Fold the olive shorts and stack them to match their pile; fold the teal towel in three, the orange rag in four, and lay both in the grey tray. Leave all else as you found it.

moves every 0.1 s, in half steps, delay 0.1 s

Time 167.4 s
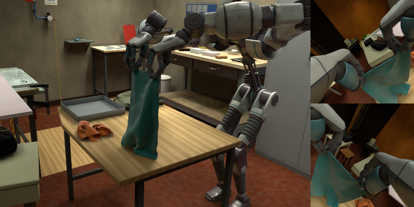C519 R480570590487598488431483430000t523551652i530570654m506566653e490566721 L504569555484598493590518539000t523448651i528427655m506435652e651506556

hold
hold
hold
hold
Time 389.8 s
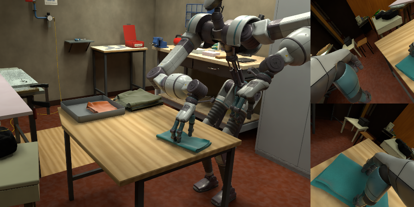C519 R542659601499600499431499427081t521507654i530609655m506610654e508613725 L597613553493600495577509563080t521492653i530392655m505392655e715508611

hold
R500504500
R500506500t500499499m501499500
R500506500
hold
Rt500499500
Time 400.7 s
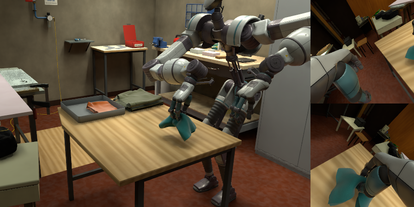C519 R535633605492599506430499429012t523544652i529575654m505577654e501599720 L597613552493600495577509563080t521492653i530392655m505392655e715508611

R473480513509504509500
R469486513509502507500
R467490514507502505500
R463490514507504505500e483480506
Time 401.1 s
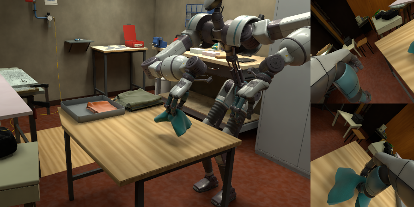C519 R529629608486598513428499431012t523544652i529575654m505577654e499595719 L597613552493600495577509563080t521492653i530392655m505392655e715508611

R464490516507504507500
R462490516509502507500
R461492514509502505500
R457492515507504505500
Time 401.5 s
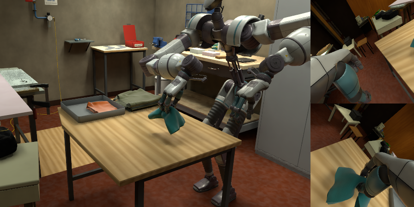C519 R521627612482597518427499432012t523544652i529575654m505577654e496591720 L597613553493600495577509563080t521492653i530392655m505392655e715508611

R453492515507504507500
R451494515507502507500
R453494515507502505500e481480514
R453494515507502505500e481480514
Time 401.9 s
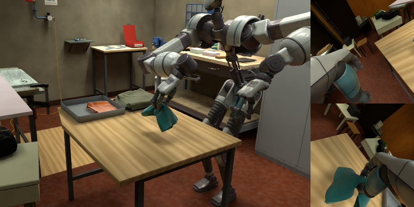C519 R511625615478595523425499434012t522544652i529575654m505577654e492589723 L597613552493600495577509563080t521492653i530392655m505392655e715508611

R449494516507504507500e483482512
R451498515507504505500e483486512
R451496513507502505500
R451496513507502505500
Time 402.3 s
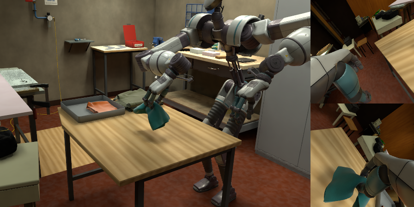C519 R501624619475593528424499435012t522544652i529575654m505577654e488585726 L597613553493600495577509563080t521492653i530392655m505392655e715508611

R451496513507502505500
R453498513505502506500
R453498511505502506500
R453500511505502506500
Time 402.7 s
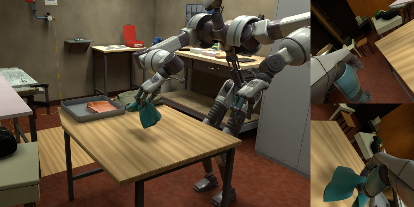C519 R491623622472590532423499436011t522544652i529575654m505577654e485583729 L597613553493600495577509563080t521492653i530392655m505392655e715508611

R455498511505502506500
R459498510504502504500
R463498508504502504500e491484507
R465500508504502504500
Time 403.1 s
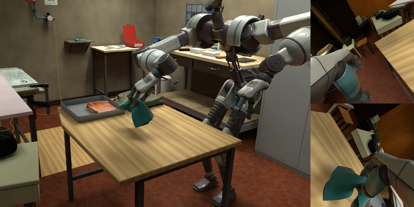C519 R481623624469588536422499437011t522544652i529575654m505577654e483581731 L597613552493600495577509563080t521492653i530392655m505392655e715508611

R469500507502502504500
R481502506
hold
hold
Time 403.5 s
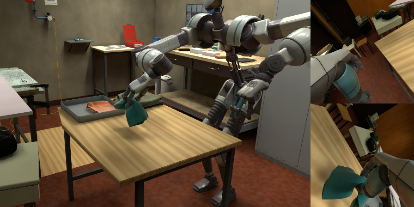C519 R475623626468587538421498438011t522544652i529575654m505577654e482579733 L597613552493600495577509563080t521492653i530392655m505392655e715508611

hold
hold
R500500500502500500500
R500500500
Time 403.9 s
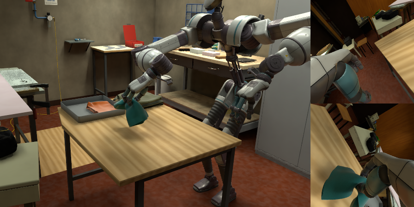C519 R475623626468587538421498438011t522544652i529575654m505577654e482579733 L597613552493600495577509563080t521492653i530392655m505392655e715508611

hold
hold
hold
hold
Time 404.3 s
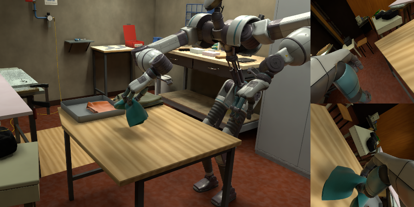C519 R475623626468587539421499438011t522544652i529575654m505577654e482579732 L597613552493600495577509563080t521492653i530392655m505392655e715508611

hold
hold
hold
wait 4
R488500503
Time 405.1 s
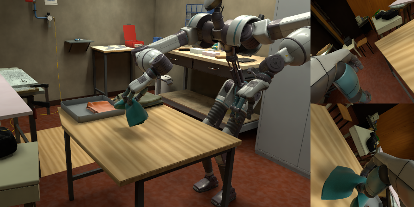C519 R475623626468587539421499438011t522544652i529575654m505577654e482579732 L597613552493600495577509563080t521492653i530392655m505392655e715508611

R475500509
R465500512500502500500
R463500514
R461500514
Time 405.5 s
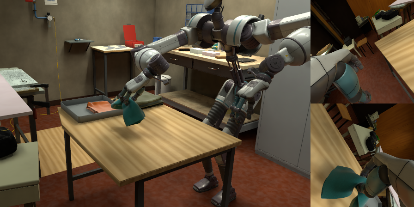C519 R469623628468587539421499439011t522544652i529575654m505577654e481578735 L597613553493600495577509563080t521492653i530392655m505392655e715508611

R461500514
R459500514e486490522
R458500517498502500500e486490524
R454500519e486492524
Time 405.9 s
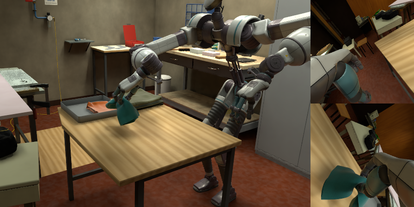C519 R461623631468586539421499439012t522544652i529575654m505577654e478578739 L597613552493600495577509563080t521492653i530392655m505392655e715508611

R454502521500502500500
R452502523
R452500521
R450502523500502500500
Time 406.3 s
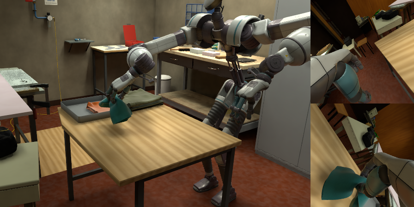C519 R451624635469587539420499440012t522544652i529575654m505577654e476576744 L597613552493600495577509563080t521492653i530392655m505392655e715508611

R450502525
R451504527
R449504530e485490532
R449504532500502500500
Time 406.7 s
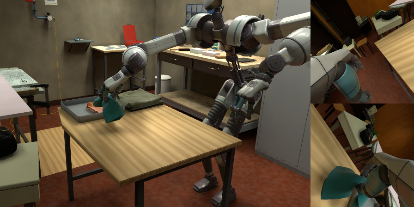C519 R440624641469587540420499440012t522544652i529575654m505577654e473576750 L597613552493600495577509563080t521492653i530392655m505392655e715508611

R447502532
R449504532500502500500
R451506533
R452506535498502502500
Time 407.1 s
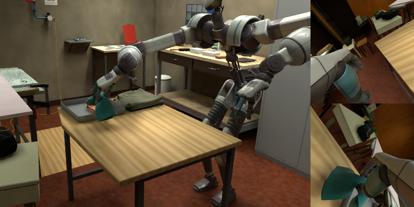C519 R429625648470587540419499441012t522544652i529575654m505577654e471575756 L597613552493600495577509563080t521492653i530392655m505392655e715508611

R452506537e490494533
R452506539500502500500
R452508539
R454516539500502500500
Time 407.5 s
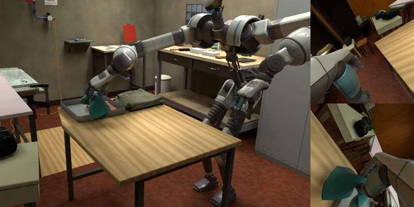C519 R419627656470587540418499442012t522544652i529575654m505577654e469574763 L597613553493600495577509563080t521492653i530392655m505392655e715508611

R454518539
R456520539
R458522541e495500531
R460524542500502500500e495500533
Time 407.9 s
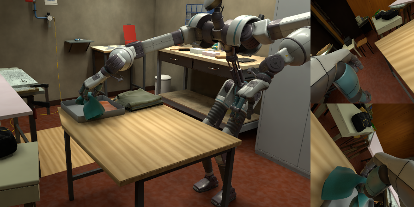C519 R410631664471587540418499443012t522544652i529575654m505577654e468576770 L597613553493600495577509563080t521492653i530392655m505392655e715508611

R462522542e495502533
R466524542
R468520542
R470522539
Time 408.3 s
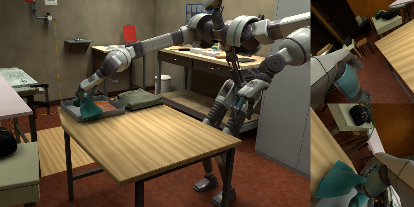C519 R402636673471587541417499444012t522544652i529575654m505577654e468576777 L597613552493600495577509563080t521492653i530392655m505392655e715508611

R470522539
R474522539
R474522537e499500528
R476522535
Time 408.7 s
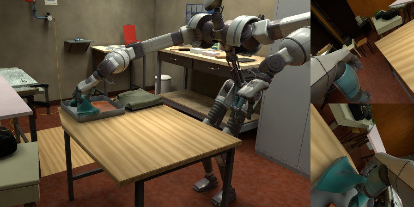C519 R396640681471587541417499444012t522544652i529575654m505577654e468578783 L597613552493600495577509563080t521492653i530392655m505392655e715508611

R477520533
R479522532498500498500
R479520530494500497500
R481518528491500495500
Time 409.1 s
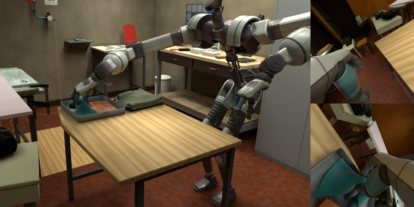C519 R391645688472587540417499444012t522544652i529575654m505577654e468579788 L597613552493600495577509563080t521492653i530392655m505392655e715508611

R481518528491500495500
R482518524491500495500
R484516520491500495500
R491510513
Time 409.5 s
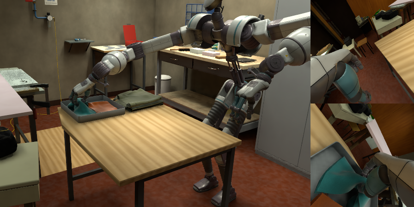C519 R388649693475591534417498444012t522544652i529575654m505577654e469580794 L597613553493600495577509563080t521492653i530392655m505392655e715508611

hold
hold
hold
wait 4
R505506493498500496500
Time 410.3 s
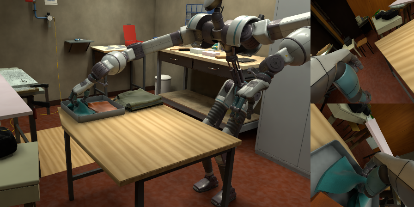C519 R387650695476591533417498444012t522544652i529575654m505577654e469581796 L597613553493600495577509563080t521492653i530392655m505392655e715508611

R510514485493500495500e502502496
R510516485491500493500
R507514487489500493500
R505512493487500491500
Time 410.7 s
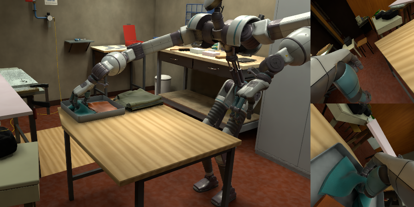C519 R389652692479594528417499444011t522544652i529575654m505577654e469581795 L597613552493600495577509563080t521492653i530392655m505392655e715508611

R504512498487500491500
R500508500485500492500
R502508500485500490500
R500508502485500490500
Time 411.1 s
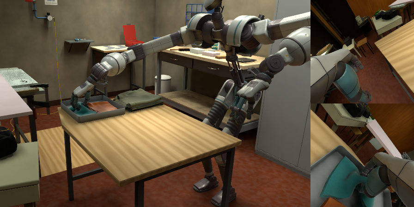C519 R390655691485597519417499444011t522544652i529575654m505577654e470583797 L597613553493600495577509563080t521492653i530392655m505392655e715508611

R498506502485500490500
R498508504485500490500
R496508504487500491500
R497508506487500491500
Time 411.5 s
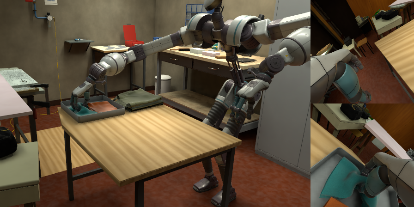C519 R390657691493599509417499444011t522544652i529575654m505576654e471585800 L597613552493600495577509563080t521492653i530392655m505392655e715508611

R496506504487500493500
R495506507489500493500
R497506506491500495500
R496504504496500496500
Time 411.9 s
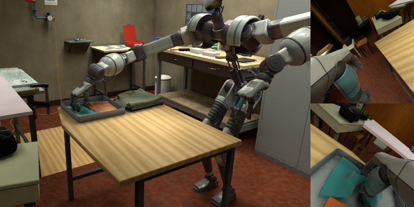C519 R389658691498600501417498444011t522544652i529575654m505576653e472586803 L597613553493600495577509563080t521492653i530392655m505392655e715508611

hold
R500500500
Re498494502
hold
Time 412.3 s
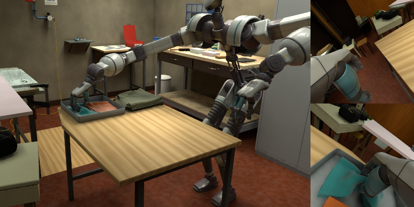C519 R389658692499600499417499444011t522544652i529575654m505576653e472586804 L597613552493600495577509563080t521492653i530392655m505392655e715508611

hold
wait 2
R500504500t501512496i500492498m501496499
R502506502t501505499i500496499m500499500
Rt500494501i500504501m500504501
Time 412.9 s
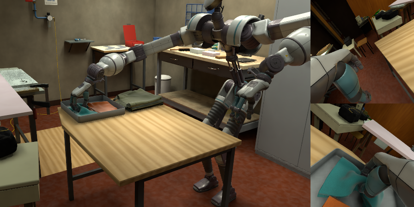C519 R389658692499600499417498444011t522544652i529575654m506576653e472586804 L597613553493600495577509563080t521492653i530392655m505392655e715508611

R502504502i500503501m500502501
R502504502t499492500i500506500m500505500
R502502502t499496500i501503500m500501500
R502502502t500493500i501506500m500505500
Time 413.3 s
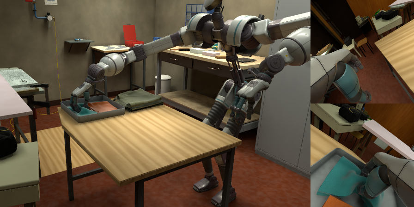C519 R390658692499600499417498444021t522537653i529578655m506580654e472586804 L597613553493600495577509563080t521492653i530392655m505392655e715508611

R502502502t500495500
R502502502t500492500i500508500m500507501
R502502502t500495500i500506500m500505501
Rt500493500i500508500m500507501
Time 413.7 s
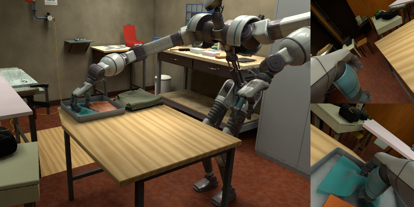C519 R390658692499600499417498444034t521530653i530584654m506585654e472586805 L597613553493600495577509563080t521492653i530392655m505392655e715508611

R502502502i500506500m501506500
Rt500492500i499509500m501508500
R502502502m500506500
Rt501492500i499508500m500508500
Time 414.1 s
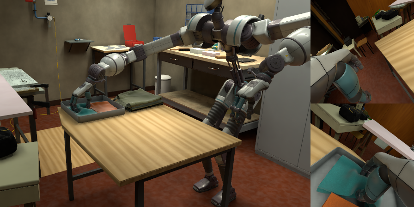C519 R391659693499600499417498444049t521523653i530593654m506592654e472586806 L597613553493600495577509563080t521492653i530392655m505392655e715508611

R502502502t501493500i500506500m500507500
Rt501491500i500508500m500509500
R502502502
Rt500492499i500508499m500508499
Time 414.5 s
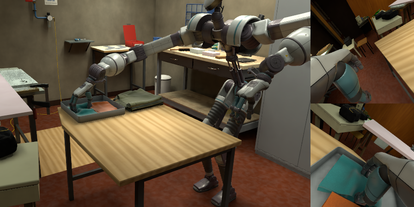C519 R391659693499600499417498444067t522515653i529602654m506602654e472586806 L597613553493600495577509563080t521492653i530392655m505392655e715508611

R502502502t500491499i500509499m500509499
Ri501507500
Rt500495500m499504500
Rt500507501i500493501m500499501
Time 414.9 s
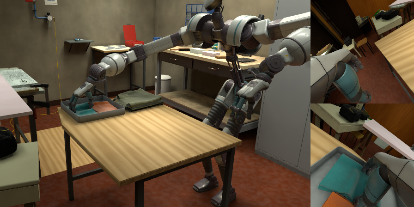C519 R392659693499600499417498444086t522505652i530611654m506611653e472586807 L597613553493600495577509563080t521492653i530392655m505392655e715508611

Rt500521501i500484501m500493501
Rt501532498i499478499m500489500
Rt502530496i500479498m500488499
Ri500485498m500488499
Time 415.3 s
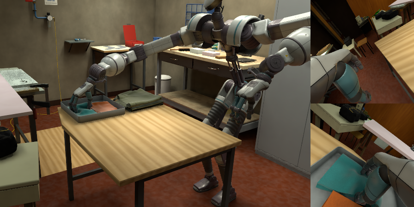C519 R392659693499600499417498444057t522523653i530597655m506605654e472586807 L597613552493600495577509563080t521492653i530392655m505392655e715508611

Rt500505499m500490499
R500500500t499497501i500497500m500493500
Rt499494502i500500501m500496501
Rt499494502
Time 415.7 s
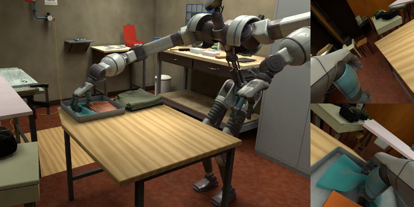C519 R392659693499600499417498444029t523538650i530583653m506592653e472586807 L597613553493600495577509563080t521492653i530392655m505392655e715508611

Rm500498501
Rt499497501m500498500
hold
R500494500t500498501
R500482500
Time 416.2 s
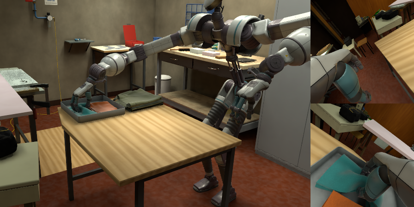C519 R392659693499600499417498444034t522532652i530584654m506589654e472586807 L597613553493600495577509563080t521492653i530392655m505392655e715508611

R500470500
R500466502
R502462502500498500500t500495500i500506501m500502500
R502460504500492498500t500491500i500510501m500505500
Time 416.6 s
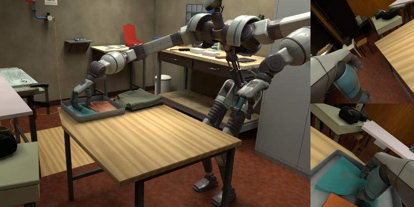C519 R392653693499600499417498444035t522531653i530584654m506589654e472584808 L597613552493600495577509563080t521492653i530392655m505392655e715508611

R503456508500486498500t500489500i500512500m500508500e494472517
R503452514500480500500t500489500i500511500m500510500e495468525
R506450521502476500500t500489500i500511500m500511500
R509454525502476498500t500491500i500509500m500509500
